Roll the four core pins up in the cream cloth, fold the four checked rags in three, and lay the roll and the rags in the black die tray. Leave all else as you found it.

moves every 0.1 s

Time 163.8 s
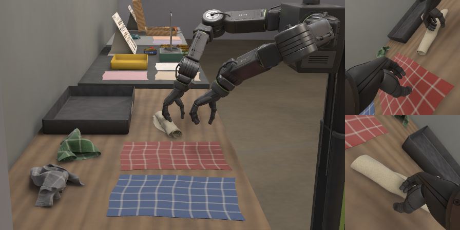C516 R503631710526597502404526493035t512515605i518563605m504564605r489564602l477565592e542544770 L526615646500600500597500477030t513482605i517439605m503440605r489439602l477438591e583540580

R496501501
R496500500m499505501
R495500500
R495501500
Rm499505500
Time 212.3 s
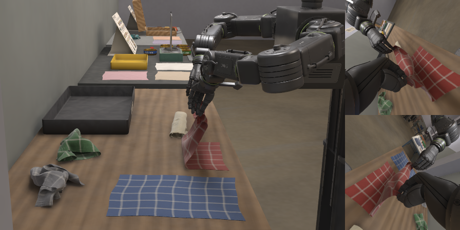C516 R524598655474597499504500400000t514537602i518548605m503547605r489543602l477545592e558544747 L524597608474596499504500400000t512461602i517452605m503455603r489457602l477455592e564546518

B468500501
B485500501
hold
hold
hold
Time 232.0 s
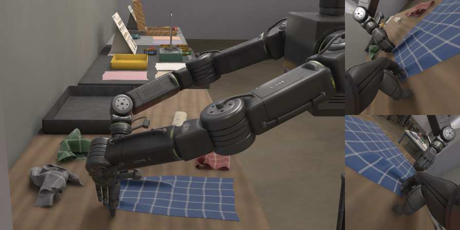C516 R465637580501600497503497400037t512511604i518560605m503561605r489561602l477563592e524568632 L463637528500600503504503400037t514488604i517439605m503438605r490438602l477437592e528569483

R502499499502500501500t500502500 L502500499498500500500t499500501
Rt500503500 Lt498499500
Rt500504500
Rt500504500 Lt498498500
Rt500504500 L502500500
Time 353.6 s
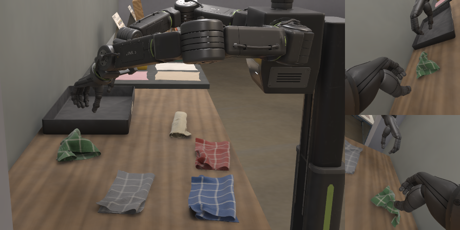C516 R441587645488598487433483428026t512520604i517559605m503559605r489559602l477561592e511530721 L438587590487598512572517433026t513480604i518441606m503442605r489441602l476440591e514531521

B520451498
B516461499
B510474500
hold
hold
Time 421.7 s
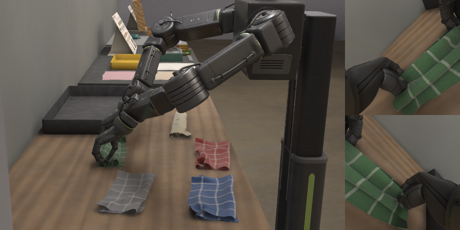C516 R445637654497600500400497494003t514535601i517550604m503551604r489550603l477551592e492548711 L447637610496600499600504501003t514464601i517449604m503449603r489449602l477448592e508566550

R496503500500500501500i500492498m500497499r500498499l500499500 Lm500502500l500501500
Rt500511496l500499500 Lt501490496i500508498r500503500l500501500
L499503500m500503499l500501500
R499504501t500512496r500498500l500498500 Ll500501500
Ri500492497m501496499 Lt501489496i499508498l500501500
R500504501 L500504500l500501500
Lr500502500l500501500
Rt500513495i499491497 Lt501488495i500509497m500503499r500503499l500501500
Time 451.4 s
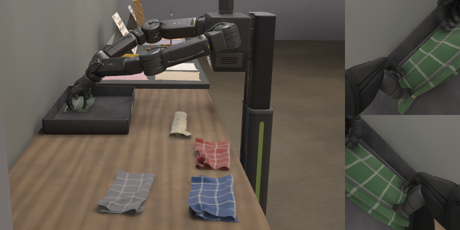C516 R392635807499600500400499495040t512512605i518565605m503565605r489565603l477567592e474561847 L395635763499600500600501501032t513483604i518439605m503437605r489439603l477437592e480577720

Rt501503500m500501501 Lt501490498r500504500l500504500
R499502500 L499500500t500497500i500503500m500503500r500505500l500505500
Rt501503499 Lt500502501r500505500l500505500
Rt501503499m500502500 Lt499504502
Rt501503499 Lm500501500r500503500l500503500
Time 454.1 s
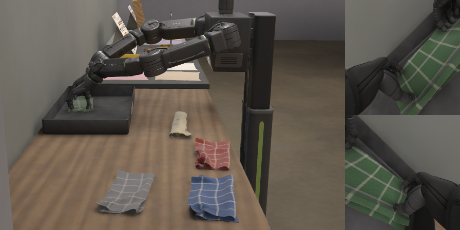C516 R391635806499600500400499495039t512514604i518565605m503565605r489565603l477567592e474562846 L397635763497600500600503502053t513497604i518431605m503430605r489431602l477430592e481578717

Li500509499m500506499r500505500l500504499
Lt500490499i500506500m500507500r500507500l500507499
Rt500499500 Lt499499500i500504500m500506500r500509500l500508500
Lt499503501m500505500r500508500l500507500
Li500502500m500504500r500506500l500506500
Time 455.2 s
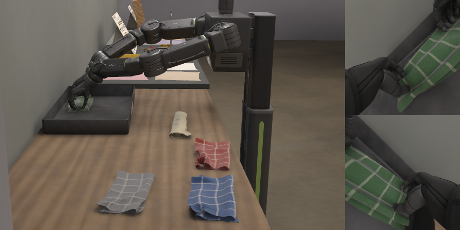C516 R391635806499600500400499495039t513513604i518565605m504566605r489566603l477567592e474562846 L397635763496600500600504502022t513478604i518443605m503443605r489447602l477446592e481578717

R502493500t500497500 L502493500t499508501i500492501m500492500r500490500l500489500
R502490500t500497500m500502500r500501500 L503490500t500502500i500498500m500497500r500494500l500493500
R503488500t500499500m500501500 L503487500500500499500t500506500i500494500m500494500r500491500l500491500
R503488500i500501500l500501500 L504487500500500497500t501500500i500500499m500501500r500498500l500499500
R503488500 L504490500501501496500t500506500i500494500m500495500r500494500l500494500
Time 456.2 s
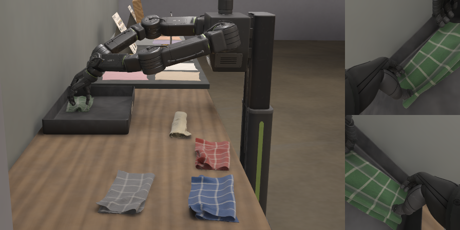C516 R393627807498600500400498495044t513511605i518567605m503568605r489567603l477570592e474556851 L399630763504600500600496502044t513489605i518432605m503432605r489432602l477428592e480575716

R510487500500500503500 L508499499500500495500t500506500i500494500m500494500r500494500l501499500
R512488500500500503500e502489509 L510500499500500494500t500502500i500499500m500499500r500499500
R512489500e502488507 L510503499500500494500t500507500i500494500m500494500r500494500l500496499
R512490500500499502500 L509506499500500495500t500511500i500490500m500490500r500490500l499491497
R512492500500500502500 L507509499t500515499i500485499m500485500r500485500l500490496
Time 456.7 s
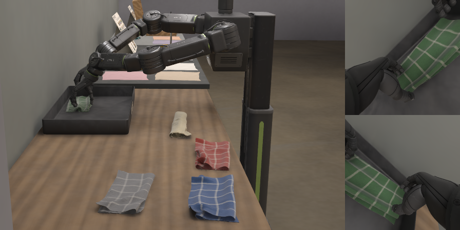C516 R397622807494600500400494495044t513511605i518568605m503568605r489567603l477570592e475550855 L403631763512599500599488502061t512497605i518424606m503424606r489424603l477422591e480575716

R511493500500500502500 L504509499t500513499i500488499m500486500r500486499l500492496
R508495500 L502507499i500492499l500493496
R505497500500500501500
Lr500499500
Lt500501500
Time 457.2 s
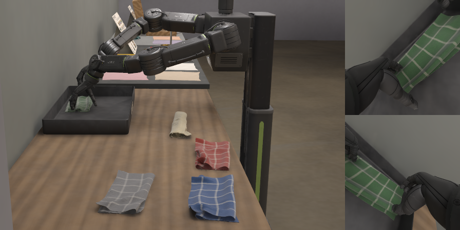C516 R399621807491600500401491495044t513511605i518568605m503568605r489567603l477570592e476549858 L403634763513599500599487502081t512510603i518412605m503411606r489410602l477415587e480576716

hold
hold
L500501500m500498499
L498500500
L496500499
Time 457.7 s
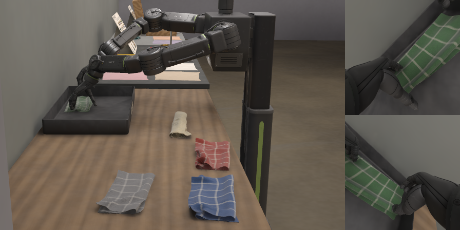C516 R399621807491600500401491495044t513511605i518568605m503568605r489567603l477570592e476549858 L403634763513599500599487502081t512511603i518412605m503410605r489410602l477414587e480576717

L495500499
L495500499
L495500500
L495500500m501499501
L495499500
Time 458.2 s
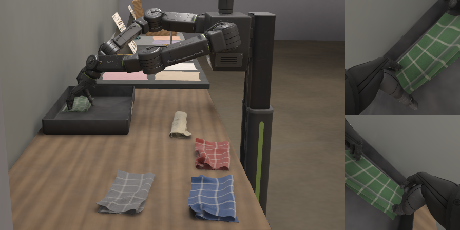C516 R399621807491600500401491495044t513511605i518568605m503568605r489567603l477570592e476549858 L400634763513599500599487502081t512511603i518412605m503410605r489410602l477414587e480575720

L497496500
L500492500
L502486499500500501500
L504479499500500504500i500501500m499501500r500502500l500499500
L507475500500500507500t500499501i499500500m499503500r500501500
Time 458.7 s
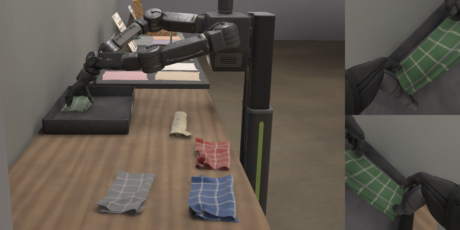C516 R399621807492600500401492495044t513511605i518568605m503568605r489567603l477570592e476549858 L399629763511599500599489502081t512511603i518414605m504410606r489411602l477414587e479574719

L510474500500499509500t500497501i500501500m499504500r500503500l499500500
L512477500500500511500t500496501i500501500m500501500e503494476
L513480501500500511500t500490502i500505501m500503500r500503500l500501501e504494477
L513484501500500510500t500499500i500501500m501500500
L513488501500500509500t500501500i500499500m500502500
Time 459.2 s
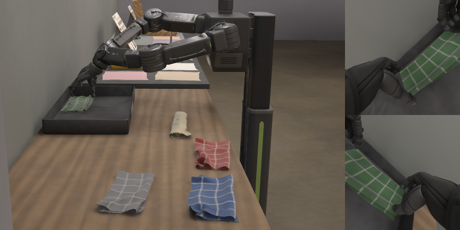C516 R399621806492600500401491495044t513511605i518568605m503568605r489567603l477570592e476549858 L403621763497600500600503502075t513503605i517417606m503413605r489414602l476414587e481571709

hold
hold
hold
hold
R508492494 L508494495t500498500i500501500m500502500r500502500l500501501
R516485486 L516488488t500497501m500501500r500504500l500503502
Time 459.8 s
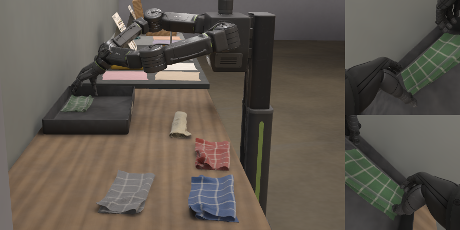C516 R400620806492600500401492495044t513511605i518568605m503568605r489567603l477570592e476548858 L405619763492600500600508502079t513506605i517415606m503415605r489415602l477416588e482571705

R525482478 L523485480t500490502i500504501m500502500r500504500
R531484473500501500500 L528487474500501500500t500497500i500503500m500504500r500504500l500503501
R536489468500503500500e498489489 L531491469500503500500i500504500r500504500l500503501
R540494465500504500500e496490482 L533495466500504500500t500499499i500504499m500504500r500505500l500504502
R543497462501505500500 L534497462500505500500t500499499m500505500r500505500
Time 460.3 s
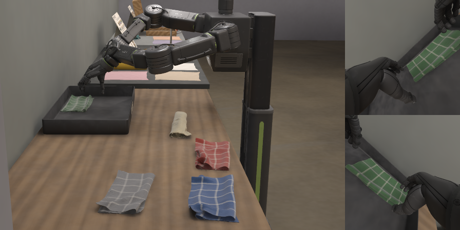C516 R412615795491600500400491497044t513511605i518568605m503568605r489567603l477570592e476543856 L416615752491600500600509500068t513501605i517421606m503419605r489422602l477423591e489570691

R545498460501505499500 L535498460500505500500t500496500i500503500r500505500l499503501
R546498459500505499500 L535498459500505500500i500505500m500505500r500505500e534493458
R546498459500505500500 L534498458499505500500t500496500m500505500r500505500l500504500
R544498461500505500500 L532499459499505499500i500504500m500505500r500504500
R542499463500504500500e497498466 L530499461499505499500t500495500i500504500m500505500r500504500l500503500
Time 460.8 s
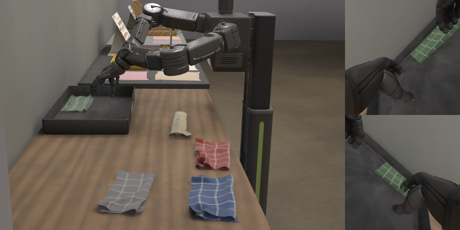C516 R429614779491600501400491504044t513511605i518568605m503568605r489567603l477570592e474542845 L428614737490600501599510493057t513496605i517427605m503426605r489429602l477428592e503567673

R538500467500503499500e499492463 L526499465500504499500t500497500i500504500m500505500
R532500473500503500500e501489466 L522499471500503500500t500497500i500504500m500504500l500501500
R521499483e502490475 L514499481500502500500t500497500i500503500
Re501496487 Lt500497500
R504499499 Li500502500m500501500
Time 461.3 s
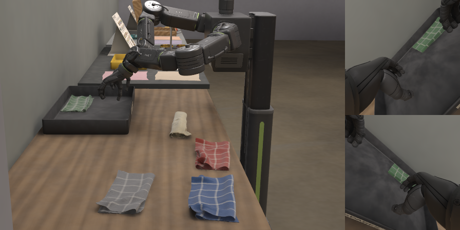C516 R442614767491600502401491509044t513511605i518568605m503568605r489567603l477570592e474538833 L437614724491600501599509488046t513491605i517432605m503432606r489432602l477430592e515565664

L501499501t500491499i500505499m500503499
Lt500499500i500501500m500501500
Li500499500
Lt500503500m500499500 B500501500
Lm500499500 B500505500
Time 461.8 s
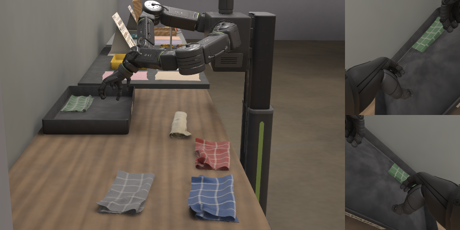C516 R442614767491600501401491508044t513511605i518568605m503568605r489567603l477570592e474538832 L438614723491600501599509488043t513488605i517433605m503433605r489432602l477430592e515565664

B499510500
B498515500
B497520500
B497525500
B497530500
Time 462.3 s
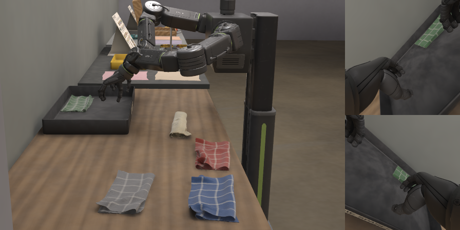C516 R443614758491600501401491508044t513511605i518568605m503568605r489567603l477570592e475538824 L439614715491600501599509488044t513489605i517433605m503432605r489432602l477430592e516565655

B496534500
B496538500
B495543500
B495547500
B494550501
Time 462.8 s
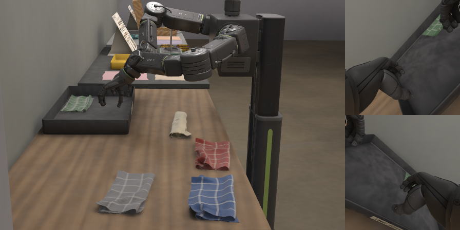C516 R446614737491600501401491509044t513511605i518568605m503568605r489567603l477570592e478538803 L442614694491600501599509488044t513489605i517433605m503432605r489432602l477430592e519565634

B494554501
B494557500
B494560500
B493562500
B492564500
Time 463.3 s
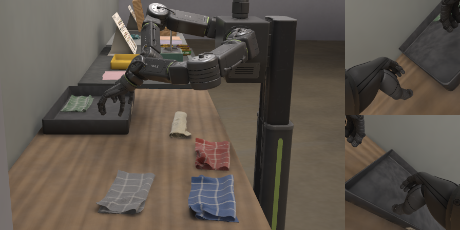C516 R451614706491600501401491508044t513511605i518568605m503568605r489567603l477570592e483538772 L446614663491600501599509488044t513489605i517433605m503432605r489432602l477430592e524565603

B492565500
B493566501
B493567501
B492568500
B492569500
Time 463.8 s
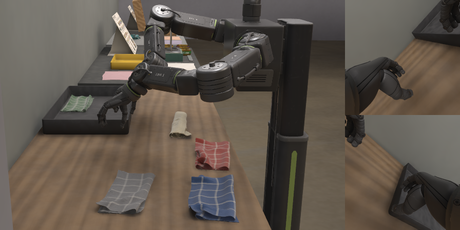C516 R456614671491600501401491508044t513511605i518568605m503568605r489567603l477570592e488538737 L451614628491600501599509488044t513489605i517433605m503432605r489432602l477430592e529565568

B493568500
B493567500
B492566500
B492565500
B493563501
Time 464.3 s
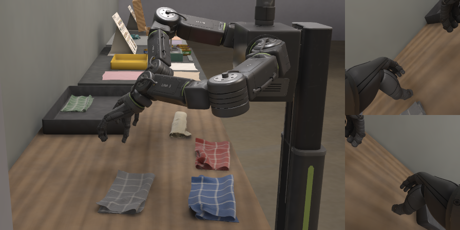C516 R461614639491600501401491508044t513511605i518568605m503568605r489567603l477570592e493538701 L456614595491600501599509488044t513489605i517433605m503432605r489432602l477430592e534565532

B494560501
B494557500
B494555500
B494552500
B494548500
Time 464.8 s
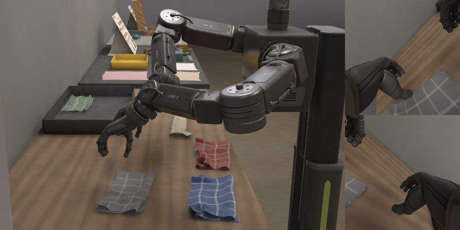C516 R465614608491600501401491508044t513511605i518568605m503568605r489567603l477570592e497538671 L461614564491600501599509488044t513489605i517433605m503432605r489432602l477430592e539565502

B495544500
B496540500
B496536500
B496531500
B497526500
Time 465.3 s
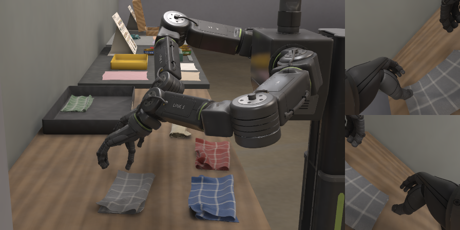C516 R469614584491600502401491508044t513511605i518568605m503568605r489567603l477570592e500538651 L464614541491600501599509488044t513489605i517433605m503432605r489432602l477430592e542565482

B498521500
B498517500
B499512500
B499507500
hold
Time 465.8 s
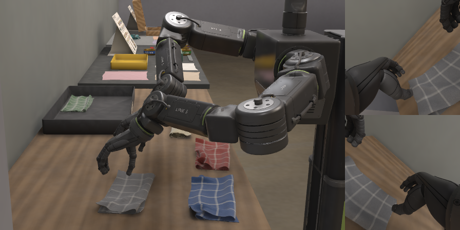C516 R470614576491600502401491508044t513511605i518568605m503568605r489567603l477570592e502538642 L465614533491600501599509488044t513489605i517433605m503432605r489432602l477430592e543565474

hold
hold
hold
hold
R501504501 L501504501
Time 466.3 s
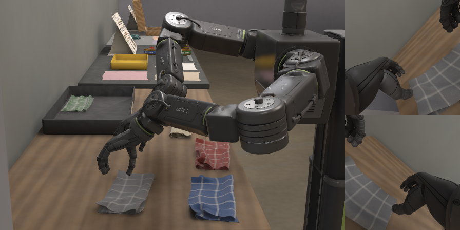C516 R470614577491600501401491508044t513511605i518568605m503568605r489567603l477570592e502538642 L465614533491600501599509488044t513489605i517433605m503432605r489432602l477430592e543565474

R500510502500500499500 L501510502500500499500
R500516503 L500516503500500498500
R499520503499500498500 L500520503
R500523503499500498500 L500523503500500498500
R500524503499500497500 L500525503500500498500
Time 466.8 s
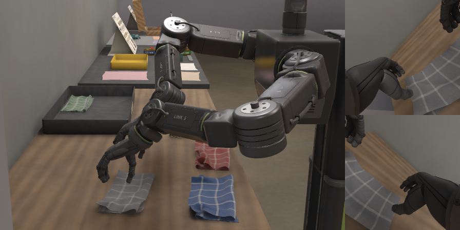C516 R469620577493600501401493508044t513511605i518568605m503568605r489567603l477570592e501543642 L465620533493600501599507488044t513489605i517433605m503432605r489432602l477430592e542568475

R500525503e498517496 L500526502499500497500
R500526502500500498500e499515495 L500525501
R501525501500500498500 L500524501500500498500
R501524501500500498500 L501523501500500498500
R501520500499500498500 L501520501
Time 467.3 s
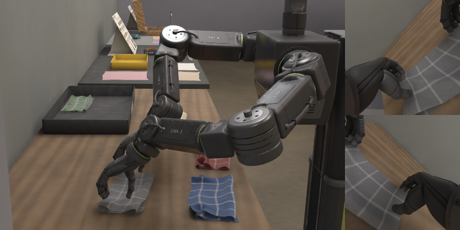C516 R469632577497600501400497508044t513511605i518568605m503568605r489567603l477570592e500550640 L465632534497600501599503488044t513489605i517433605m503432605r489432602l477430592e540572477

R501517501 L501517501
R501511502 L501511502
hold
R501501501
hold
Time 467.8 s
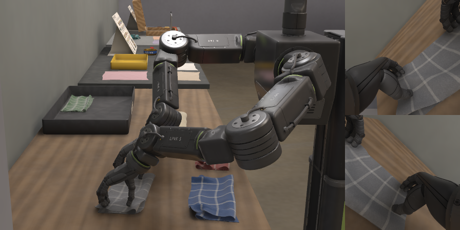C516 R469636577498600500400498508044t513511605i518568605m503568605r489567603l477570592e500553640 L465636534498600500599502488044t513489605i517433605m503432605r489432602l477430592e540574478

hold
hold
hold
R501499502 L501499502
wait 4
R500501501 L501500501500500499500
R500502501 L501502501
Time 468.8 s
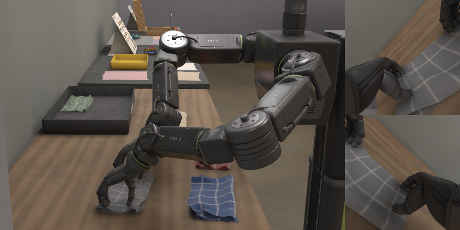C516 R469636578498600500400498508044t513511605i518568605m503568605r489567603l477570592e500553640 L465636534498600501599502488044t513489604i517433605m503432605r489432602l477430592e540574478

R501504501500500499500 L501504501
R501504502t500501500 L501505501t500501500
L501505501499500500500
L500504501
Rt499502500i500499500r500496500l500496500 L500503501t501497500i500502500m500501500r500505500l500505500
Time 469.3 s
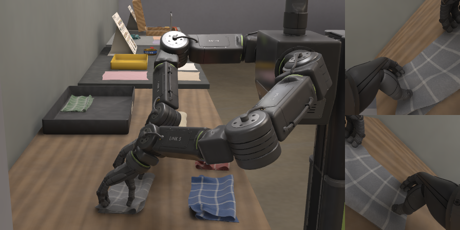C516 R469637578499600500400499508044t513511604i518568605m503568605r489567603l477570592e500554640 L465637534499600500599501488044t512489604i517433605m503432605r489432602l477430592e539574478

R499503501t500509499i500495500m500498500r500495500l500494500 L499503501t501489499i500506500m500503500r500506500l500506500
R498503501500500501500t501518497i500491499m500496499 L498503501t502480497i500510499m500505499
R497503502t501523495i500489498m500494499 L497503501t502478495i500511498m500506499r500503500l500503500
R497503502t501519495i500489498m500494499r500497500l500497500 L497503500t502481496i500511498m500507499r500504500l500504500
R497502502t501513497i499490499m500494500r500495500l500495500 L497503500t501488497i500509499m500507500r500506500l500506500
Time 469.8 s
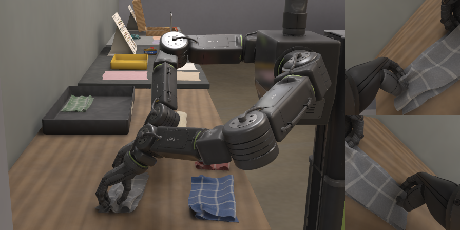C516 R468637578498600500400498508014t514533600i518557604m503561603r489561603l477563592e500554640 L464637534498600500599502488012t514467600i517444604m503440604r490439602l477438592e539575479

R498502501i499492499m500495500r500494500l500494500 L498502501i500507499m500505500r500506500l500506500
R498502501t500505499i500493499m500495500r500495500l500495500 L499503501500500500500t500494499i500507499m500505500r500506500l500506500
R498502501t500505499i500493499m500495500r500495500l500495500 L498503501t501493498i500508498m500505499r500505500l500505500
R498503501500500500500r500496500l500496500 L498503501r500504500l500504500
R497503501t500506498i500494499m500496500r500496500l500496500 L497503501500500500500t501491497i500508499m500504500r500504500l500503500
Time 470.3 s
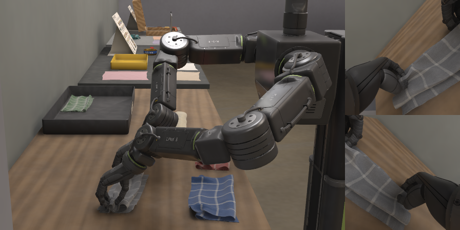C516 R467637578497600500400497508005t514535601i517551604m503555604r489554603l477555592e500554640 L463637535498600500599502488007t513466601i517448604m503445603r490447602l477446592e538575479

R497503501t500507498i500494499m500496500r500496500l500497500 L497503501m500504500l500502500
R497503501500500500500t501508497i500494498l500497500 L497504501t501490496i500507498m500504500r500503500l500502500
R497504501t501509497i500493498m500496500r500497499 L497504501500500500500t501489496i500507498m500504500r500503500l500503500
R496504502l500498500 L497504501t502488496i500507498
R496503502500500500500t500510496 L496504501m500503500r500502500
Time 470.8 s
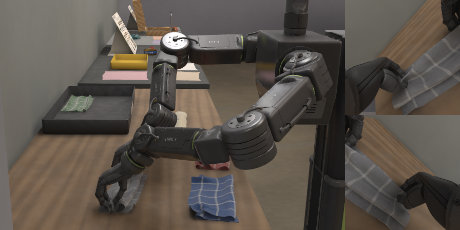C516 R466637578497600500400497508003t514535601i518550604m503552604r489549602l477551592e500555640 L461637535497600500599503488003t513466602i518451604m503450604r489451602l477450592e537575480

Ri499493498m500496499r500499500 L497504501500500500500t502487495i499508498m500503500r500502500l500502500
Rt500511496r500499500l500499500 Lr500503500
Ri500492498 L499503500t502486494m500503499l500502500
R499504501t501511496r500498500l500498500 Li500509497m500503499
Rm501497499 Lt502485494
Rt501512495i499491497 Lr500502499
R500504501m500497499 Lm500503500l500501500
hold
Lr500502500
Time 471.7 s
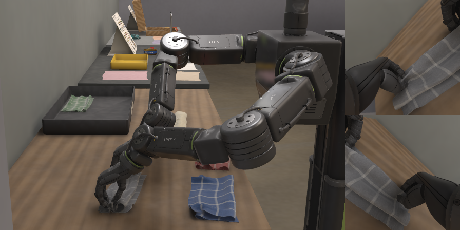C516 R465637578497600500400497508002t514535602i517549604m503550604r489548602l477549592e500555640 L461637535497600501599503488002t513466603i517452605m503452604r489453603l476453592e537575480

Lt502484494i499509497m500504499
hold
R500501502 L500501500l500501500
R501498501 L500498500i500510496r500503499
R501494501i500491497m501496499r500499500 L501495500t502484493
R502491501l500499500 L501491501i500511496
R502487501t501512495r500498500 L503487501t502484493
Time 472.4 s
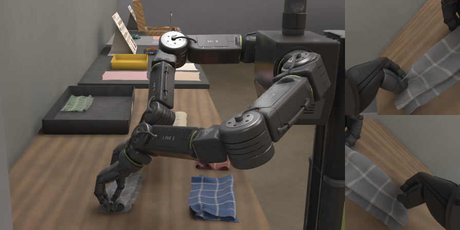C516 R465635578497600500400497508001t514535602i517550605m504549604r489547602l477548592e500554641 L460635535497600501599503488002t513466603i517451605m503452604r489455603l476454592e537575480

R503485501t501513495i500490497 L504484501m501504499
R503485501 L503485501l500501500
R503487501m500496499l500499500 L502486501
R502488501r500498500 L501488501t502483493
R502490501t501514494i499489496m500495499 L502490501
